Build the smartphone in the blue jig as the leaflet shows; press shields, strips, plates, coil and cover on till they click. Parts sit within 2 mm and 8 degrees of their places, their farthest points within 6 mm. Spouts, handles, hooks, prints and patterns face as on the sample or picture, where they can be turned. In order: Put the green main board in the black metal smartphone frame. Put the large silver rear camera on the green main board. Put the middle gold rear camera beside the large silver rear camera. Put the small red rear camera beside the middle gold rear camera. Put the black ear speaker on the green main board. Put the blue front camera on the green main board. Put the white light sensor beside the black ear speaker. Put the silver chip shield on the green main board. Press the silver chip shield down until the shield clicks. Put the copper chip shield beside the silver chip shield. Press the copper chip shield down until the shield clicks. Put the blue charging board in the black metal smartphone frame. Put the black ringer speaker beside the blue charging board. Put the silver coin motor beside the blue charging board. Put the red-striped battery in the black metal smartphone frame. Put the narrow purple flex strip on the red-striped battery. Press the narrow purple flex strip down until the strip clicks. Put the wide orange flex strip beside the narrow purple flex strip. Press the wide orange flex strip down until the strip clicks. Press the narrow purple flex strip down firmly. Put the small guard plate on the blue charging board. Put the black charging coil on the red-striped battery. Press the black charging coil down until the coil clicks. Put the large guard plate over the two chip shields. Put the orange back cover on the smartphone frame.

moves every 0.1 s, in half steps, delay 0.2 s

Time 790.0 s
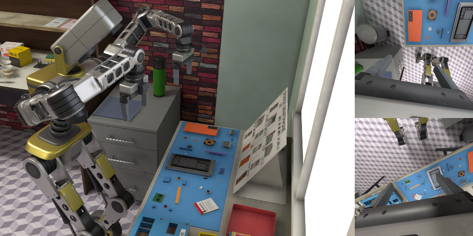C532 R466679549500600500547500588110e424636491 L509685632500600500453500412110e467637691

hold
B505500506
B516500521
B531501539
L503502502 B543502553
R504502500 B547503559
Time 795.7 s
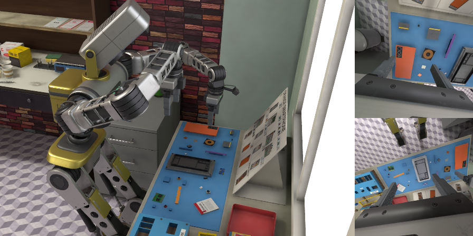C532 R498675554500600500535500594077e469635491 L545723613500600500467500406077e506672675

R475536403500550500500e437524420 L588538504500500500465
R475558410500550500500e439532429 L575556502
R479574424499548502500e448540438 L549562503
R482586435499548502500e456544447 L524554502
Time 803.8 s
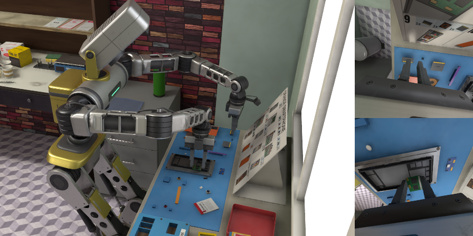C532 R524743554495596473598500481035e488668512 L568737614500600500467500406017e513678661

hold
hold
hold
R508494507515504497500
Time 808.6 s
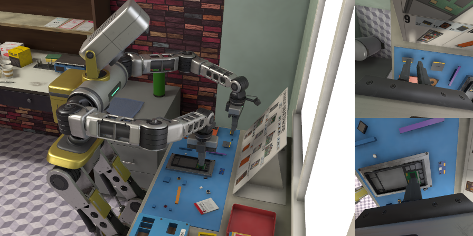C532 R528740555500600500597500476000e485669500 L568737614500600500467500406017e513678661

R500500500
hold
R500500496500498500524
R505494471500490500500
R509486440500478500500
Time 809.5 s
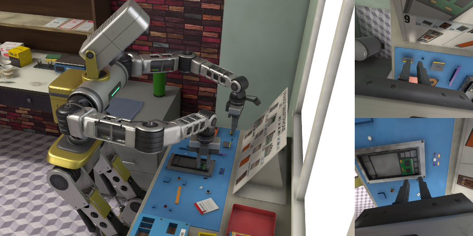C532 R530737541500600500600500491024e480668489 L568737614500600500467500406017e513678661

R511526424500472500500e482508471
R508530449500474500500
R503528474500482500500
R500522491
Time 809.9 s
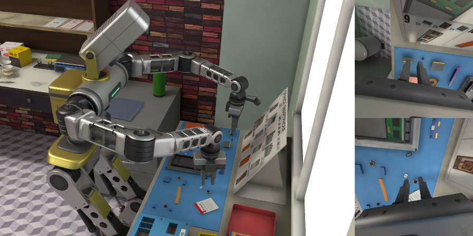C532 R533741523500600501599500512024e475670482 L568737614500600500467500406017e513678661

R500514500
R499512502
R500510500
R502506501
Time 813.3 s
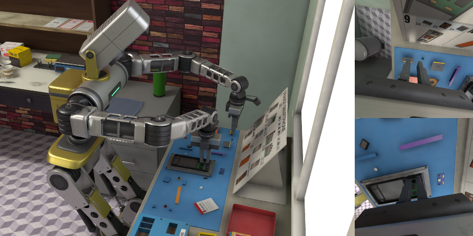C532 R532743562500600500597500475014e487672508 L568737614500600500467500406017e513678661

hold
R500492500
R495484501
R474486506
R455496511
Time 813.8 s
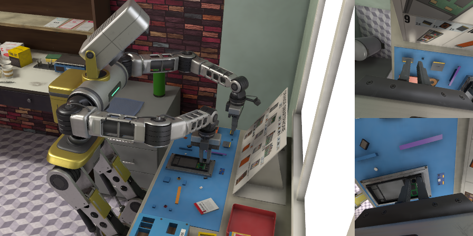C532 R532743562500600500597500475017e487671508 L568737614500600500467500406017e513678661

R464510507
R486518504
R508516498
R518506497
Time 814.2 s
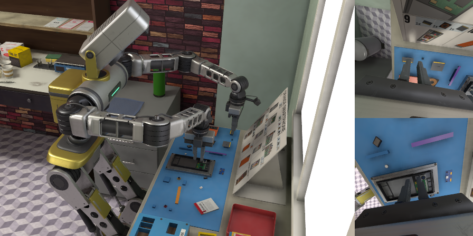C532 R525742564501600500597499475017e487670505 L568737614500600500467500406017e513678661

R518500497
R514498496
R505494499
R500488500
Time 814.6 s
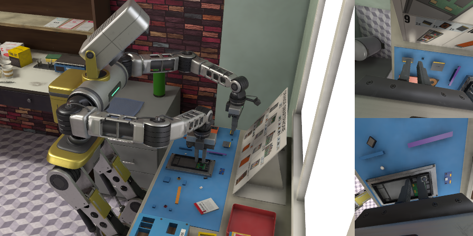C532 R528744563500600500597500475017e487671506 L568737614500600500467500406017e513678661

R497482501e500484500
R497478501e498480496
hold
R500494500
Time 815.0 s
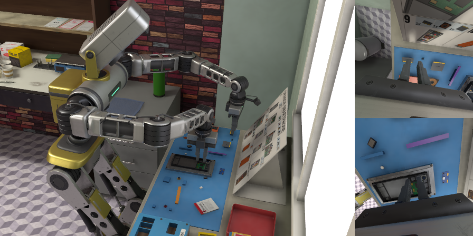C532 R528741563500600500597500475017e487669506 L568737614500600500467500406017e513677661

hold
hold
R480492479500512500500
R459486458500526500500
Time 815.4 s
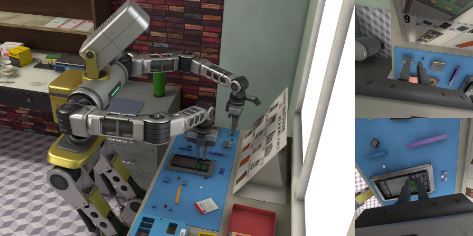C532 R528739563500600500597500475017e487668506 L568737614500600500467500406017e513677661

R443490438500532500500
R436500431500532500500
R432508429500532500500
R435516433499532502500
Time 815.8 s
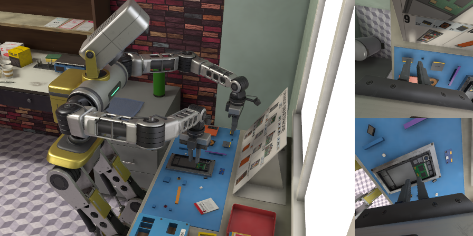C532 R519738553501600500591499458017e483665496 L568737614500600500467500406017e513677661

R449526448501532503500
R467532465501530503500
R484528484499518502500
R496520495
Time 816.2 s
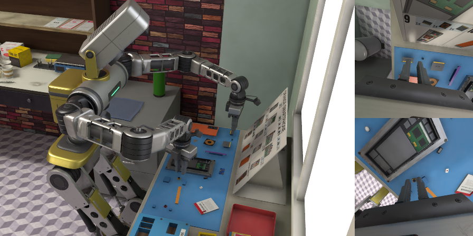C532 R507742541500600500579500438017e474665481 L568737614500600500467500406017e513677661

R500514500
R500512500500500500500
R500508500
R500506500
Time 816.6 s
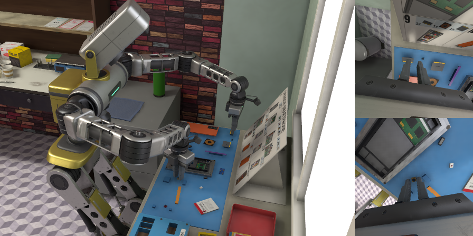C532 R506746540500600500575500434017e473668480 L568737614500600500467500406017e513677661

hold
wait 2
R500500500500500500493
hold
hold
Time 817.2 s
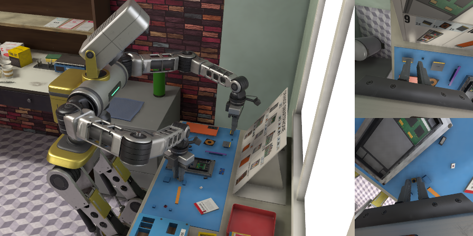C532 R506747540500600500575500434017e473668480 L568737614500600500467500406017e513677661

hold
R500494500
R500486500
R508476509500494500500e506482510
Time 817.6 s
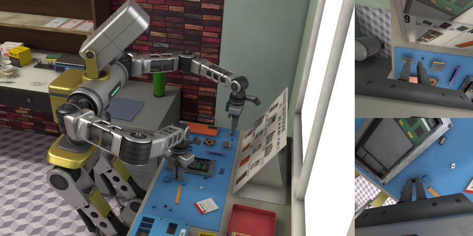C532 R506747540500600500575500434011e473668480 L568737614500600500467500406017e513677661

R525468526500480500500
R544468544500472500500
R559476559500468500500
R567488568500468500500
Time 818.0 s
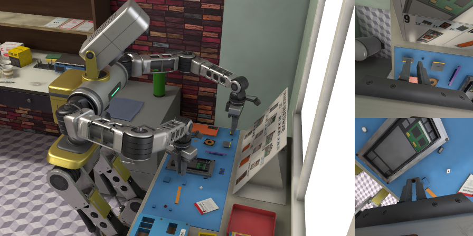C532 R509741543500600500581500441011e475665482 L568737614500600500467500406017e513678661

R569496572500468500500
R560504564501468498500
R548512548501468498500
R531516530501476498500
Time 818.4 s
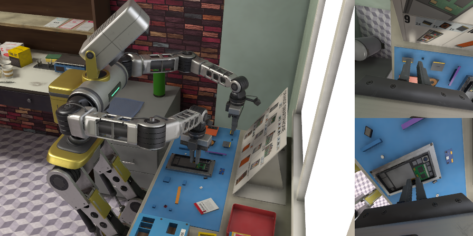C532 R525739559500600500593500464011e485667501 L568737614500600500467500406017e513678661

R514516512501488498500
R503514502
hold
R500502500
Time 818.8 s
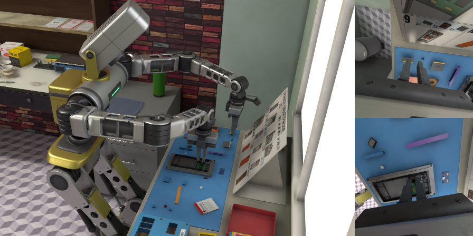C532 R529742563500600501597500475011e487670506 L568737614500600500467500406017e513678661

hold
hold
R500502500
R500504500
hold
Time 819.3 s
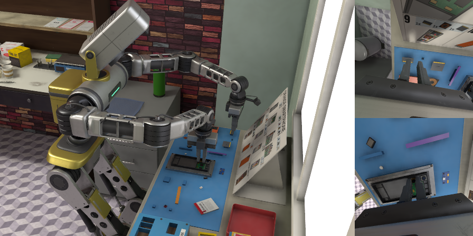C532 R529743563500600501597500475011e487671506 L568737614500600500467500406017e513678661

R500502500
hold
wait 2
R500500500499500502503
hold
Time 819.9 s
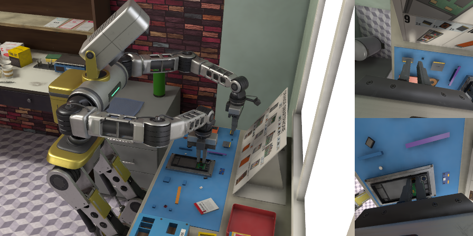C532 R529743563500600501597500475011e487671506 L568737614500600500467500406017e513678661

R500496500
R500486500
R487484502
R466492508
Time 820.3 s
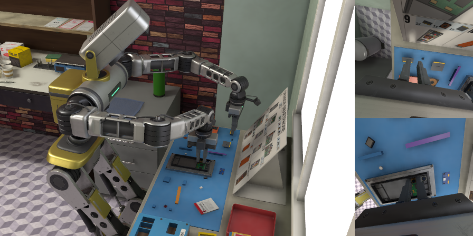C532 R529743563500600500597501475014e487670506 L568737614500600500467500406017e513678661

R460504509
R476516505
R497518501500500500500
R513510498
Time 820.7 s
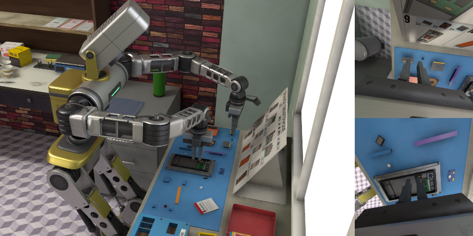C532 R523742564500600500597500475014e486670504 L568737614500600500467500406017e513678661

R518502497
R516500496
R509496496
R502490501
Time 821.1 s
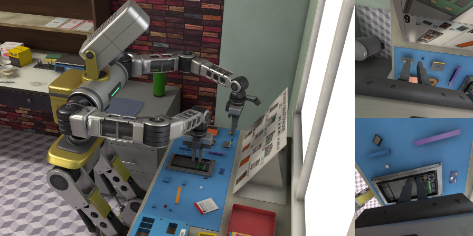C532 R525744564500600500597500475014e487671505 L568737614500600500467500406017e513678661

R497484501
R497478501
R500480500
hold
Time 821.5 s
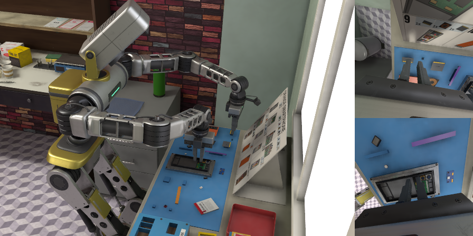C532 R525742564500600500597500475014e487670505 L568737614500600500467500406017e513678661

hold
hold
R482494467500506500500
R464488431500512500500e472476429
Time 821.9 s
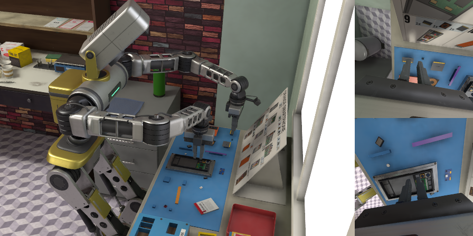C532 R525739564500600500597500475014e487668505 L568737614500600500467500406017e513678661

R452488403500516500500
R448494394500514500500
R446498389500514500500
R443502389499514502500
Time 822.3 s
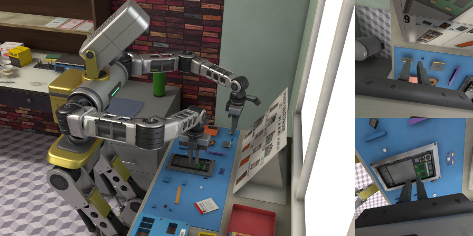C532 R518737549500600500594500467014e478664487 L568737614500600500467500406017e513678661

R443504389499514502500
R443508389499516502500
R443512389500516500500e400504425
R446516393500514500500e403502440
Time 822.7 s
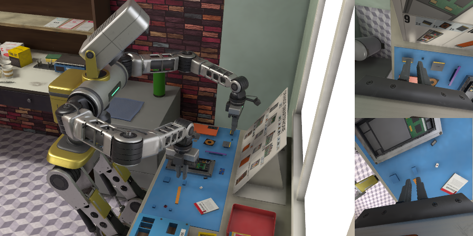C532 R506738525500600500590500457014e460664468 L568737614500600499467500406017e513678661

R457522413499514502500e423510458
R470528439499514502500
R484526468
R494520490
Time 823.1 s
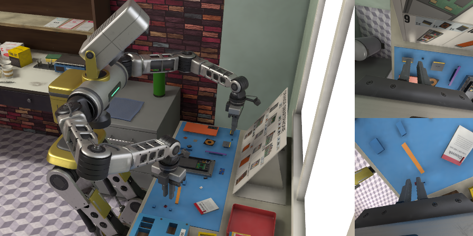C532 R495742505500600500585500448014e443667458 L568737614500600500467500406017e513678661

R500514500
R502510501
R500508500
R500506500
